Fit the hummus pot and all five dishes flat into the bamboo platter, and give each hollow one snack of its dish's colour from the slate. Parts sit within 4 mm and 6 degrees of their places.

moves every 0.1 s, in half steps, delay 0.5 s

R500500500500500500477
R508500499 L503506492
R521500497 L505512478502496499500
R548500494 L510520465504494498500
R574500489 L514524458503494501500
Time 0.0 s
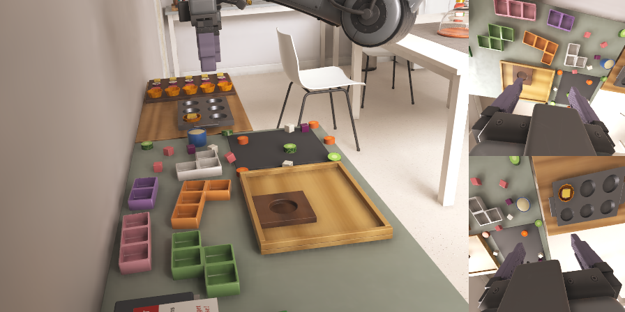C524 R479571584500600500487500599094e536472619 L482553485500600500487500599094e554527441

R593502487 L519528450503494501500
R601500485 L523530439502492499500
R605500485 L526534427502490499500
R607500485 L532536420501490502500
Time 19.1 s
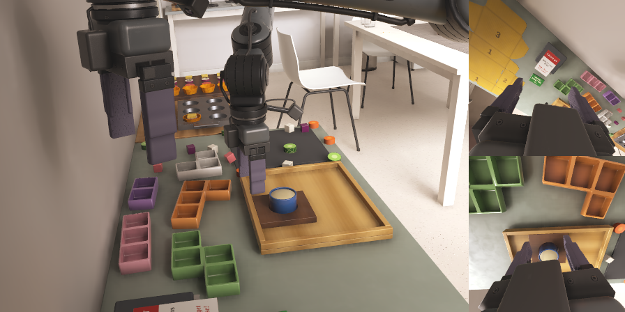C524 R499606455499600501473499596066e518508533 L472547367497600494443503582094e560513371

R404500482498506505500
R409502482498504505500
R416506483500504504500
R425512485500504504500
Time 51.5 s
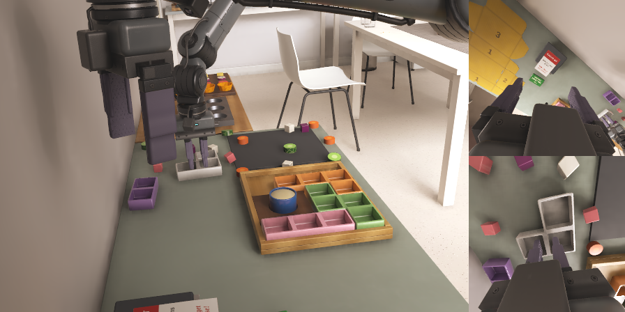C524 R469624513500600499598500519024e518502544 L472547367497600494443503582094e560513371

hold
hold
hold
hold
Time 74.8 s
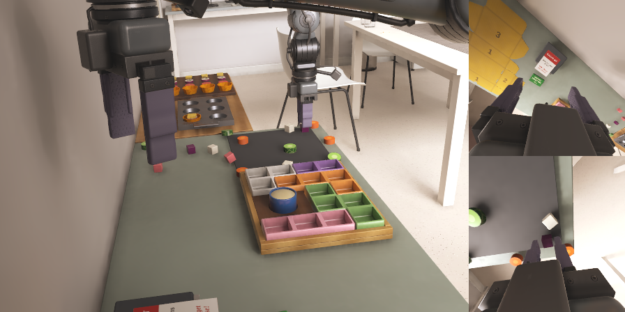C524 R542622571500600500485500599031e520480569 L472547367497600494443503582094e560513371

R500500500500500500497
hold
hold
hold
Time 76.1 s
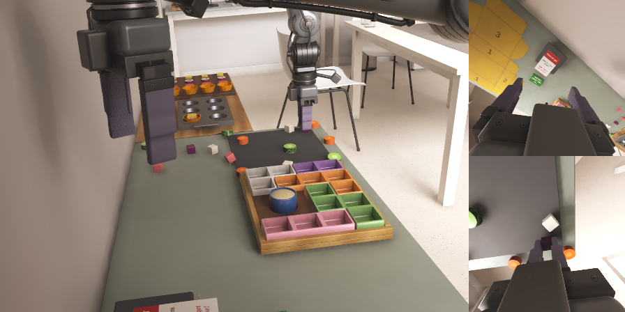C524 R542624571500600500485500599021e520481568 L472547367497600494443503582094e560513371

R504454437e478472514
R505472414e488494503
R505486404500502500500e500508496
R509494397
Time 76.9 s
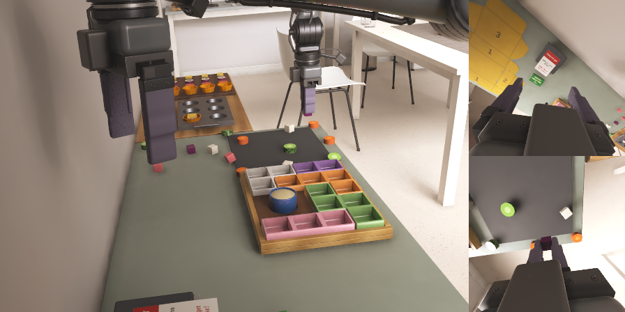C524 R543607555500600500485500599021e514470575 L472547367497600494443503582094e560513371

R508500396500502500500
R506502401e522544461
R506504407e519544459
R505510419
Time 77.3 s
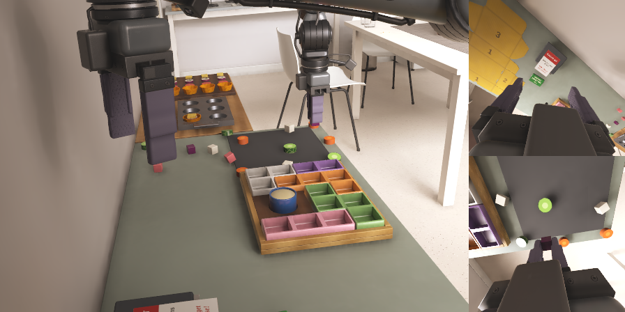C524 R545606535500600500486500599021e517475573 L472547367497600494443503582094e560513371

R505518434
R502526460
R500530485500502500500
R499524498
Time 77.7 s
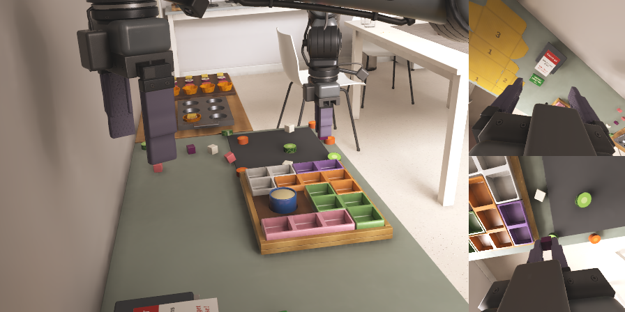C524 R546607509500600500488500599021e524486563 L472547367497600494443503582094e560513371

R500512500
hold
hold
R501508502
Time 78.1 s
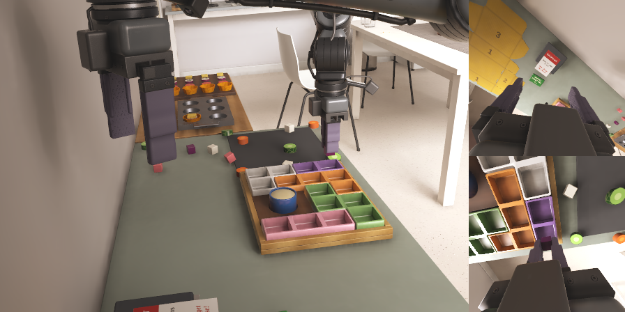C524 R547610497500600500487500599021e527492557 L472547367497600494443503582094e560513371

R501518502
R500524500
R500526500
R500524500
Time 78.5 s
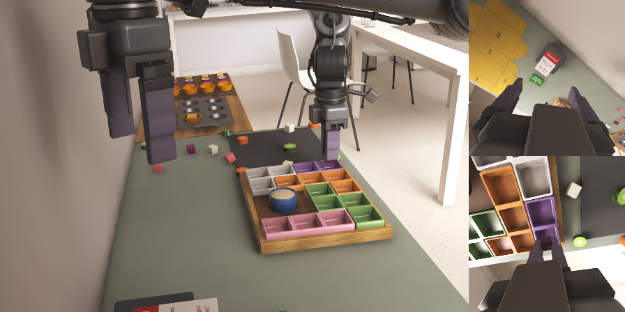C524 R547614497500600500488500599021e528493555 L472547367497600494443503582094e560513371

R500518500500500500504
R500510500
hold
hold
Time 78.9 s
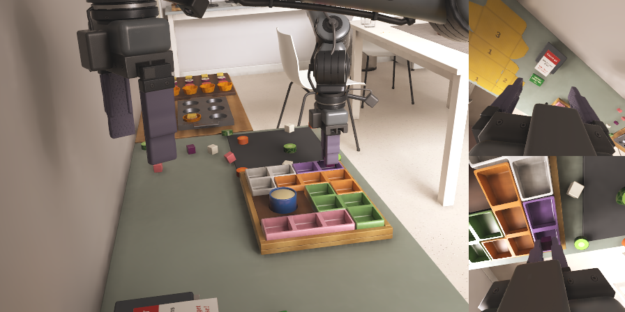C524 R547618497500600500488500599021e529495552 L472547367497600494443503582094e560513371

hold
hold
hold
R500488500
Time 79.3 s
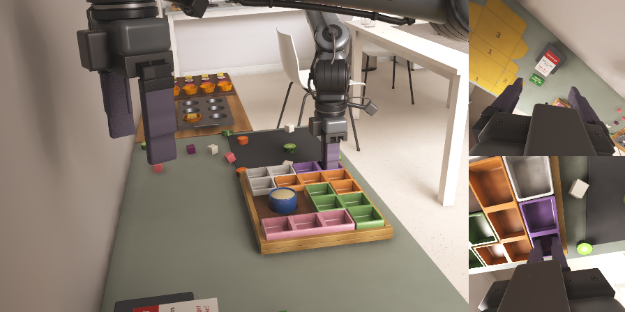C524 R547621497500600500488500599021e530496550 L472547367497600494443503582094e560513371

R498472501
R493454508e484480532
R480444514500498500506e472472541
R457450526501496502500e465468544
R438464539500496504500
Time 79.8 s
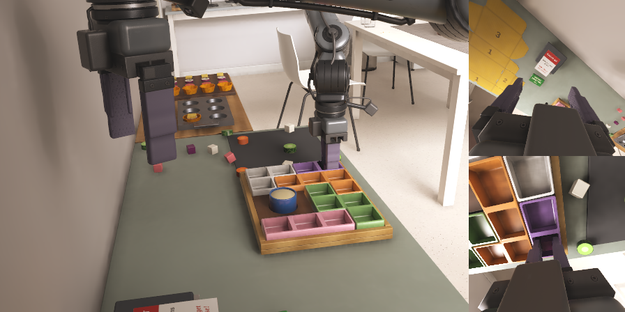C524 R547621497500600500488500599025e530496550 L472547367497600494443503582094e560513371

R424480545500494504500
R417490550502494504500
R411496551500494504500
R412500553500494504500
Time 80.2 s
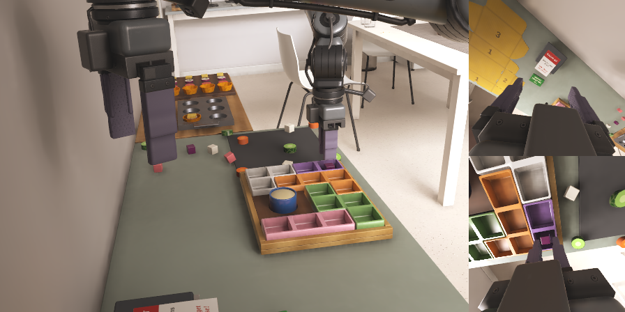C524 R545612498500600500488500599025e526492557 L472547367497600494443503582094e560513371

R410500554500494504500
R412500553500494504500
R412500553500492504500e452472515
R412500553502492504500e453472512
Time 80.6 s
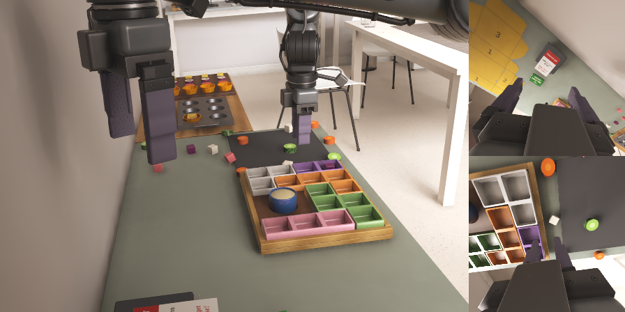C524 R527606509497600500483499599031e514482568 L472547367497600494443503582094e560513371

R410500554502494504500e460474509
R413500555500494504500e467476509
R414500552500494504500e468478506
R414500552500494504500
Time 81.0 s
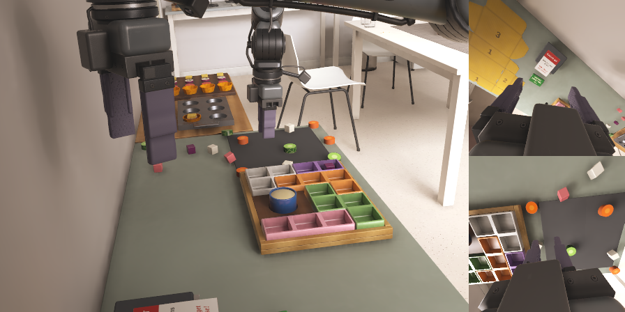C524 R509606520494600500479499598031e507477571 L472547367497600494443503582094e560513371

R415502549500494504500
R422506546500494504500
R435512540502494504500
R444518532501496502500
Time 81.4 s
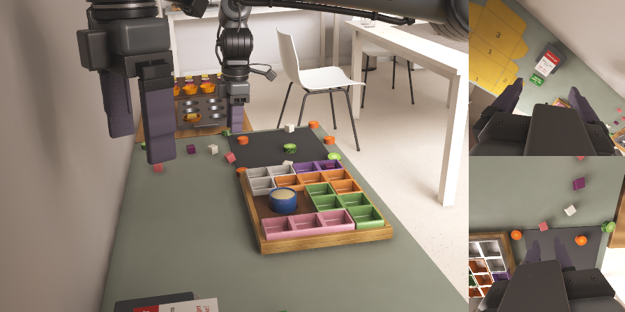C524 R487606533490600500473498596031e496470574 L472547367497600494443503582094e560513371

R464526516
R482530508
R496522502501500502500
R500510500
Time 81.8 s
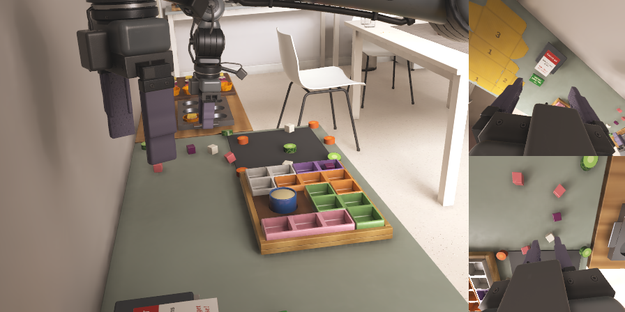C524 R469607544487599499469497595031e492469573 L472547367497600494443503582094e560513371

R498504501
hold
hold
hold
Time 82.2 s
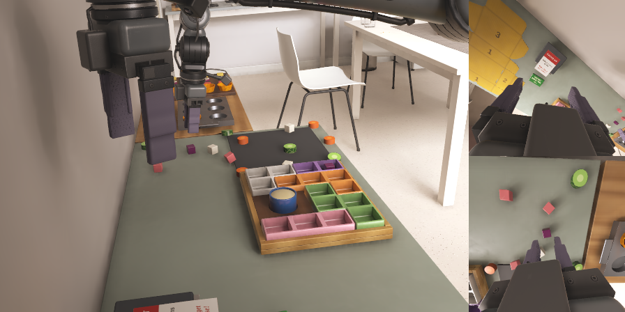C524 R462612547486599499468496595031e491473571 L472547367497600494443503582094e560513371

R500504500500500496500
R497508499500498491500
R495518498501498487500
R495528498501500482500
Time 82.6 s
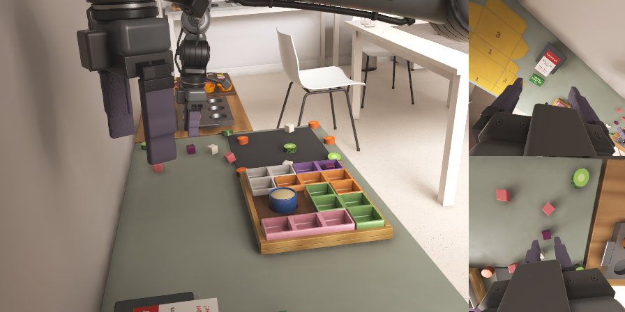C524 R462614547486599499468496595031e492474570 L472547367497600494443503582094e560513371

R495534498500500485500
R497538499500500491497
R502534499502500495496
R502524499
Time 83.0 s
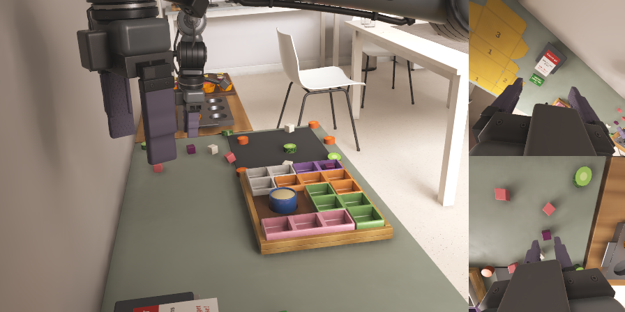C524 R461615547490600500467497594031e491475569 L472547367497600494443503582094e560513371

R498512501
hold
R500500500500500500497
hold
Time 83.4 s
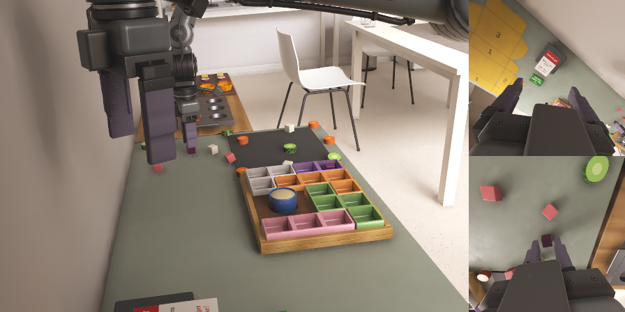C524 R461624547500600500467500594031e489485561 L472547367497600494443503582094e560513371

R500500500500500500497
hold
R500500500500500500497
hold
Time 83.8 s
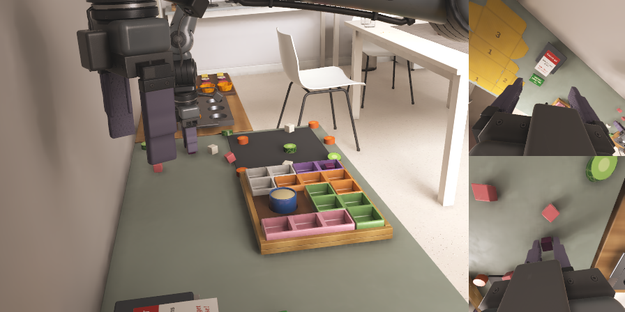C524 R461625547500600500467500594024e489486559 L472547367497600494443503582094e560513371

hold
R500488500500500500496
R500474500500500500509
R502454499
R508440494
R524438485498502501500
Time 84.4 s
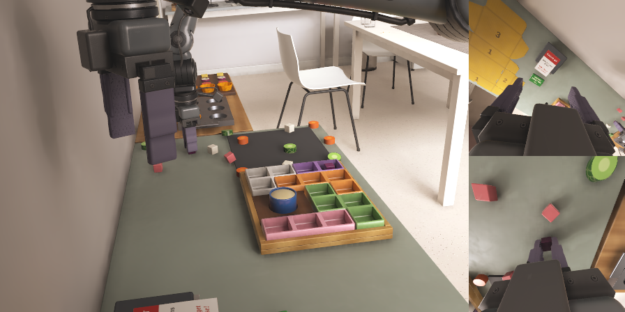C524 R461625547500600500466500594020e489486559 L472547367497600494443503582094e560513371

R538446472498504501500
R556462459500506500500
R569476449500506500500e508484514
R577490443499506498500
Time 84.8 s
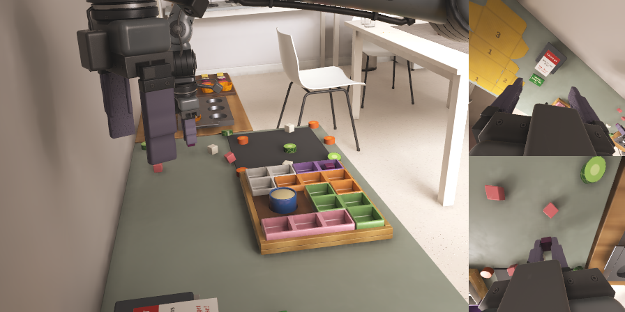C524 R461616546500600501467499594021e489478566 L472547367497600494443503582094e560513371

R579498442499506498500
R581500441500508500500
R583500441500508500500
R581500441500506500500
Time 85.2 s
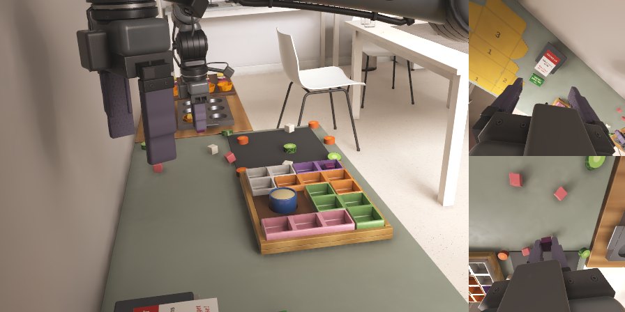C524 R473607538500600500470500595021e490470572 L472547367497600494443503582094e560513371

R581502441500506500500
R581500441500508500500
R581500441500508500500
R582500443500506500500e537532479
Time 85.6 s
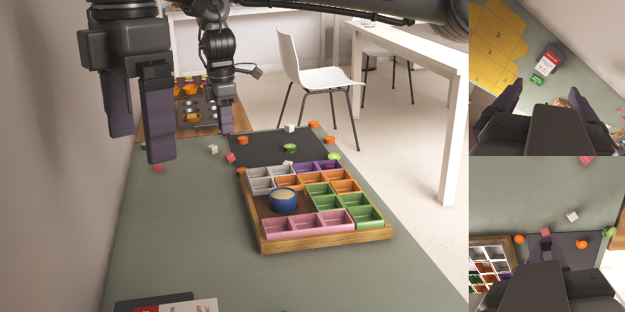C524 R489606527500600500475500597021e494473572 L472547367497600494443503582094e560513371

R580502444500506500500e537532475
R574502445498506501500e540534473
R570506451500506500500e540534471
R561512459500506500500
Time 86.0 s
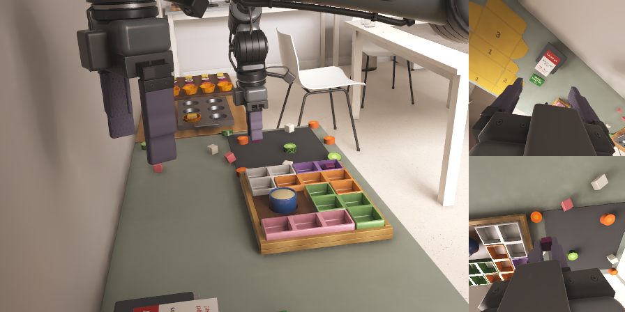C524 R507606514500600500480500598021e503479570 L472547367497600494443503582094e560513371

R546520466
R526528480500502500500
R507530492
R500520500
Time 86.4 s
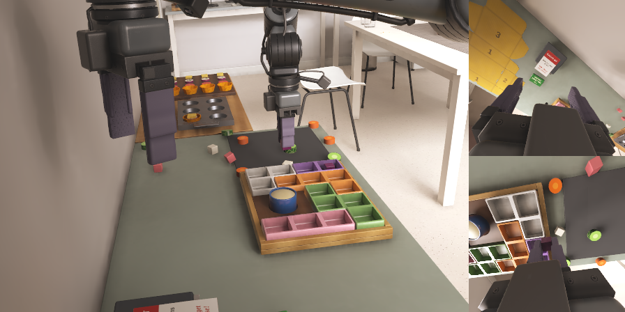C524 R526607500501600500486500599021e514488563 L472547367497600494443503582094e560513371

R499510503
R500504500
hold
hold
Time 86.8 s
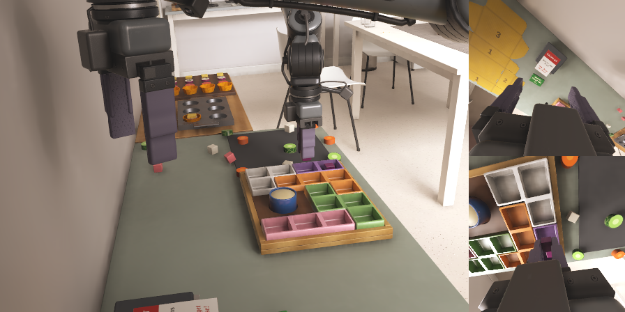C524 R533612495500600500488500599021e518492558 L472547367497600494443503582094e560513371

hold
R501508502
R501516502
R500522500
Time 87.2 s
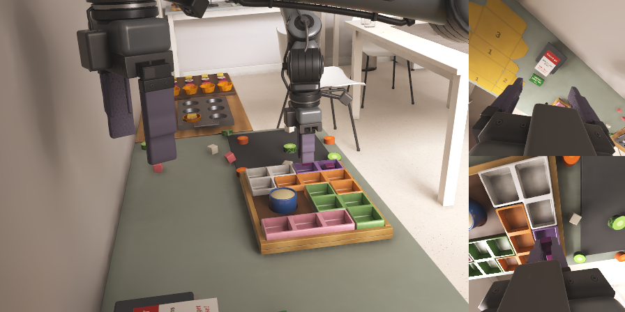C524 R533614495500600500488500599021e519494556 L472547367497600494443503582094e560513371

R500526500
R498526501
R500520500500500500510
R500510500500500500504
hold
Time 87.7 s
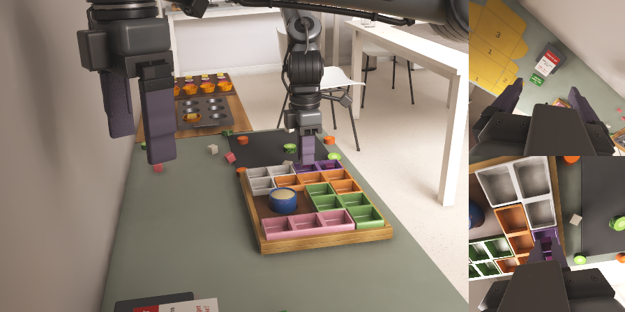C524 R533616496500600500488500599021e520494555 L472547367497600494443503582094e560513371

R498500501
hold
hold
hold
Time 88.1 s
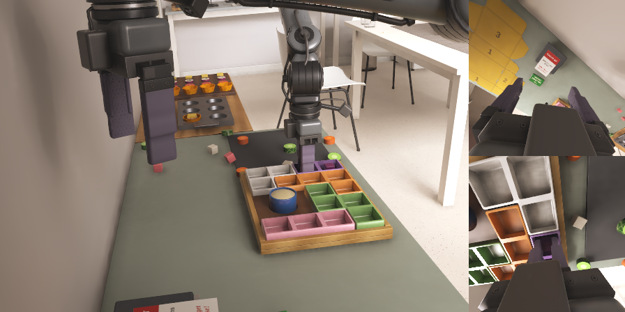C524 R533621496500600500488500599021e521497552 L472547367497600494443503582094e560513371

hold
hold
R500488500
R500474500
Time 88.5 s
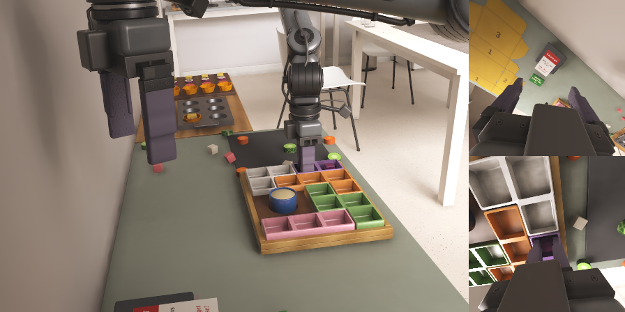C524 R533621496500600500488500599025e521497552 L472547367497600494443503582094e560513371

R495458509e485478529
R490446518500500500515e478468539
R478448539
R468460556
R457476570
R453488576
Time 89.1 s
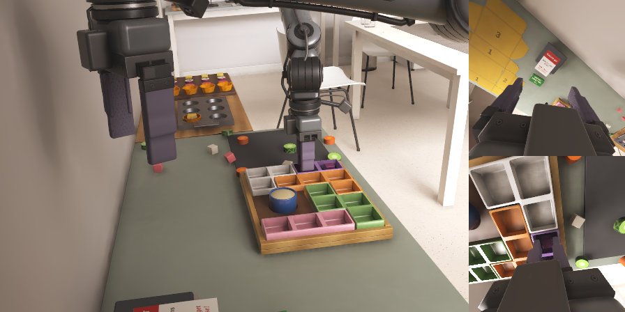C524 R533616496501600500488500599025e519494556 L472547367497600494443503582094e560513371

R451496581
R450500584
R449500587e461458524
R448500585e459460521
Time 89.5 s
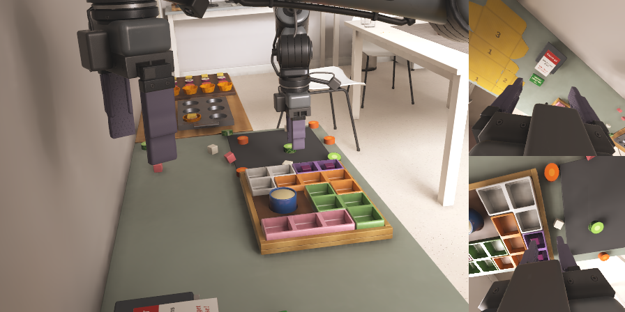C524 R527607506501600500488500599040e515487564 L472547367497600494443503582094e560513371

R448500585e466464517
R452502583e473466514
R455504580e475472509
R456506573501500502500
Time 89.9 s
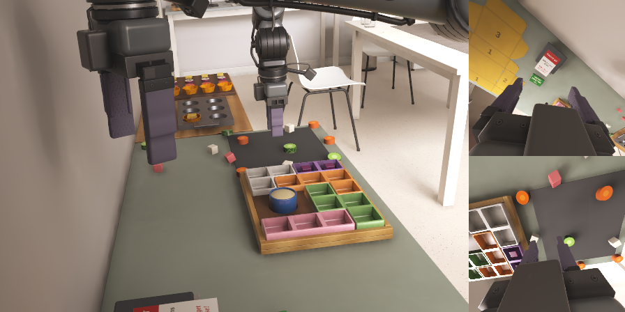C524 R515606526501600500488500599040e505474573 L472547367497600494443503582094e560513371

R463512563
R468518552
R479524531
R492528512
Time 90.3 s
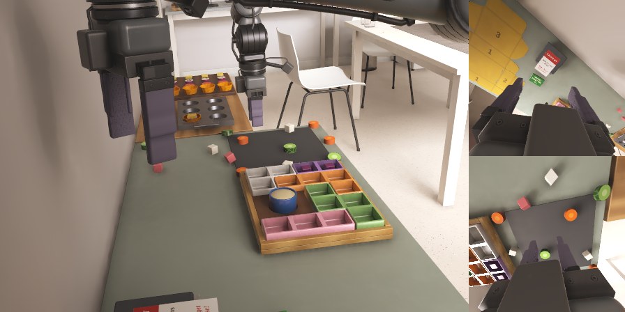C524 R505606543501600500488500599040e499468576 L472547367497600494443503582094e560513371

R503522501
R500510500
R498504501
hold
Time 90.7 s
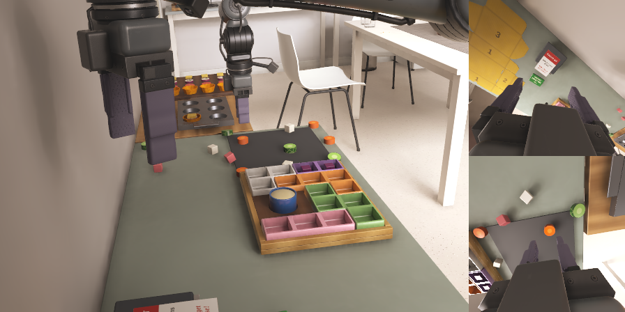C524 R496610556500600500488500599040e497467576 L472547367497600494443503582094e560513371

hold
hold
R500510500
R502522499
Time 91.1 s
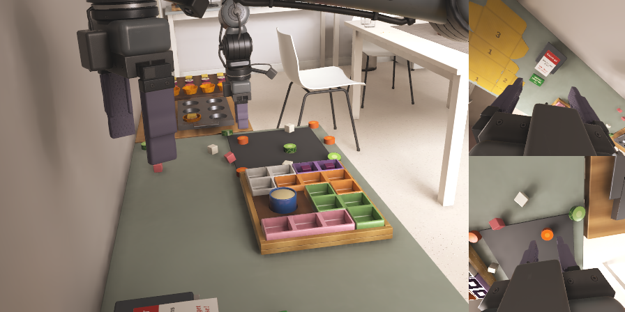C524 R496614556500600500488500599040e498470574 L472547367497600494443503582094e560513371

R502536499
R503544501500500500497
R502538499
R502528499500500500496
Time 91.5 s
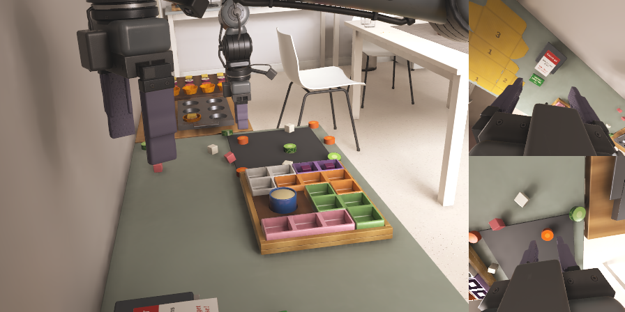C524 R496614556500600500488500599040e498471574 L472547367497600494443503582094e560513371

R500514500
R498504501500500500497
hold
R500500500500500500497
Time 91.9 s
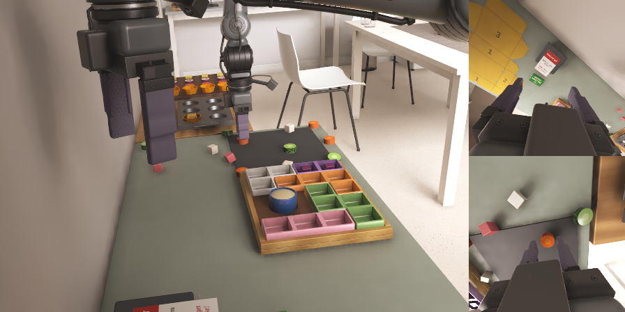C524 R497623556500600500488500599040e501478569 L472547367497600494443503582094e560513371

hold
R500500500500500500497
R500498500
R500486500
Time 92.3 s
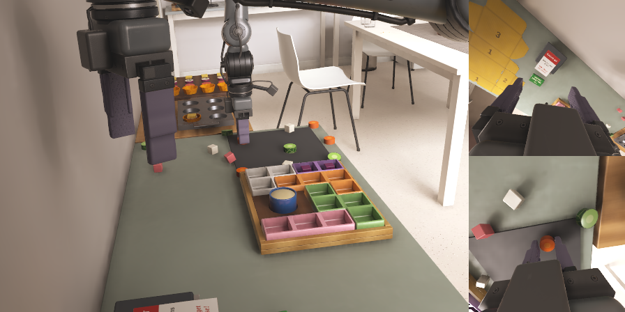C524 R497625556500600500488500599033e502480568 L472547367497600494443503582094e560513371

R500472500
R501452497
R508438488
R516440468
R526450446
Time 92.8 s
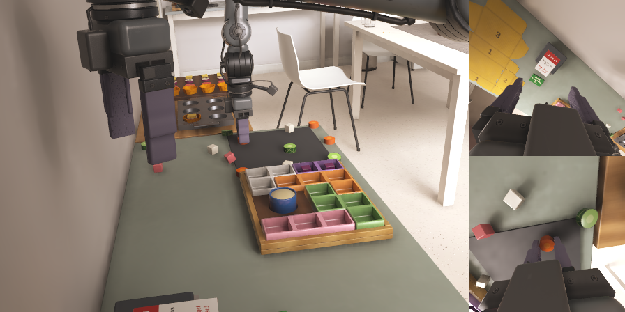C524 R497624556500600500488500599029e502479569 L472547367497600494443503582094e560513371

R535466427
R542480418e507510497
R547492411e515528489
R548498408
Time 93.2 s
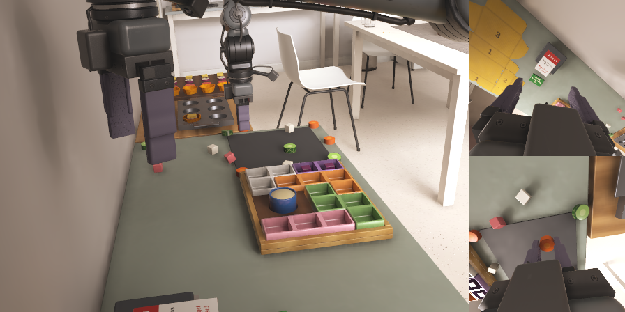C524 R498613554500600500488500599029e499471574 L472547367497600494443503582094e560513371

R549500405
R548502406
R546502407
R548500406
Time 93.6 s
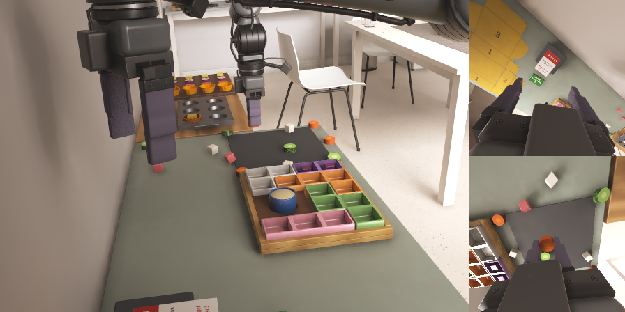C524 R508606535500600500488500599029e500470575 L472547367497600494443503582094e560513371

R546500407e533548461
R547500409e530550456
R544504412e531548451
R543508419e530546449
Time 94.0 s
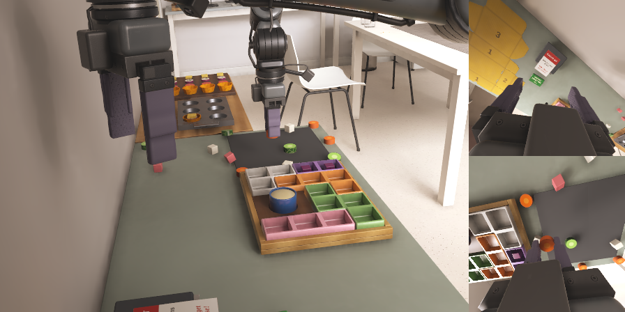C524 R517606517500600500488500599029e506477571 L472547367497600494443503582094e560513371

R535514432e526540451
R526522446e521536453
R515530469
R506534489
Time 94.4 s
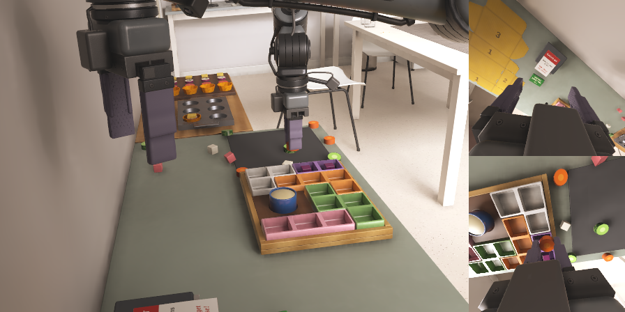C524 R529607494500600500488500599029e516491560 L472547367497600494443503582094e560513371

R502524499
R500510500
hold
hold
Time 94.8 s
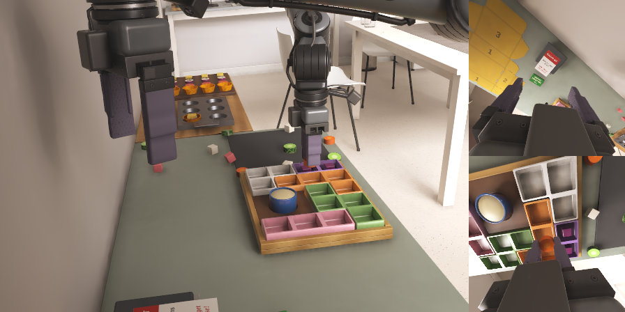C524 R535610482500600500488500599029e520497551 L472547367497600494443503582094e560513371

hold
R500508500
R498514501
R499516498
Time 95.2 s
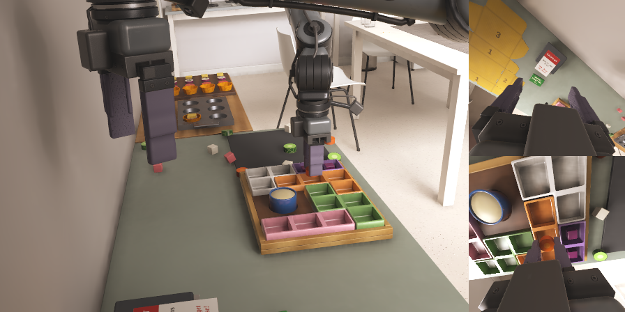C524 R535615482500600500488500599029e522500548 L472547367497600494443503582094e560513371

R500516500500500500507
hold
hold
R500500500
hold
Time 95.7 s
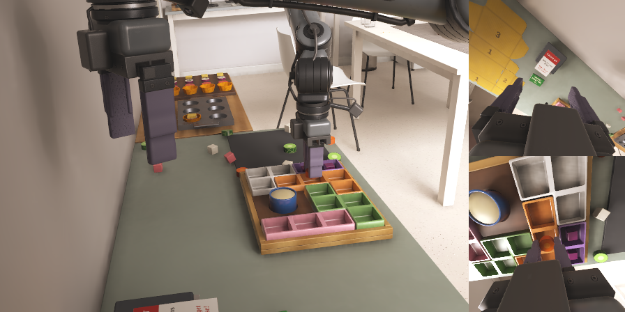C524 R535617482500600500487500599029e522501546 L472547367497600494443503582094e560513371

hold
hold
R500488500
R500474504500500500504
